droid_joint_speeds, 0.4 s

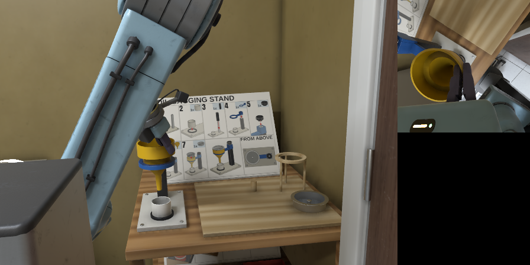R joints 107 32 109 131 -86 68 -112, 396 -183 1048, 34 -37 -86, -74 -67 0, 3. Torso joints 459. Base. Camera -346 -194 1258, 97 -8 -23, -9 -99 -5

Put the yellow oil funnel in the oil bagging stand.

[-0.05, 0.00, -0.08, 0.05, -0.05, -0.06, 0.09, 1.00, 0.000, 0.000, 0.000, 0.000]
